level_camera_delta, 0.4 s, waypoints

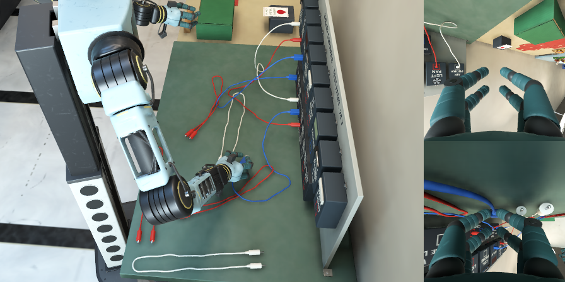R 92 1086 828, 47 53 71, -83 0 55, 7, tips 18 -13 130, 19 11 129, -19 12 129, -19 -12 129. L -73 885 1361, 78 38 51, -55 0 84, 18, tips 19 17 131, 19 -17 131, -19 -17 131, -19 17 131. Base. Camera 1112, 0 76 65, 100 0 0

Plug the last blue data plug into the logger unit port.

R500501500500500500507t500497501i500504502m500504501r500497501 L500500500500500500500t500501500i500500500m500500500r500500500
